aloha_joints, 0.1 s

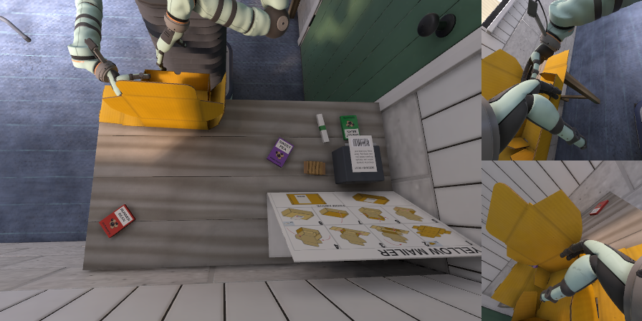R joints 9 12 -5 105 93 -55 48, 469 -81 850, 2 100 -3, 98 -2 -19, 74, tips 12 -2 105, 18 81 105, 1 88 104. L joints 42 21 -53 127 67 -119 75, 336 -15 828, -9 9 -99, -71 69 13, 81, tips 13 11 103, 17 -89 104, 4 -88 106. Torso joints 212. Base. Camera 814 144 1500, -20 7 -98, 1 100 7
[0.734, 0.372, -0.920, 2.212, 1.162, -2.072, 1.310, 1.00, 0.013, 0.011, 0.103, 0.017, -0.089, 0.104, 0.004, -0.088, 0.106, 0.153, 0.213, -0.080, 1.826, 1.618, -0.955, 0.840, 0.92, 0.012, -0.002, 0.105, 0.018, 0.081, 0.105, 0.001, 0.088, 0.104, 0.212, 0.000, 0.000, 0.000]

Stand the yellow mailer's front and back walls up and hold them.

[0.746, 0.373, -0.903, 2.170, 1.164, -2.041, 1.274, 1.00, 0.013, 0.011, 0.104, 0.017, -0.089, 0.104, 0.002, -0.093, 0.105, 0.142, 0.207, -0.091, 1.743, 1.790, -0.889, 0.535, 0.95, 0.013, -0.003, 0.104, 0.017, 0.081, 0.105, -0.007, 0.093, 0.102, 0.212, 0.000, 0.000, 0.000]
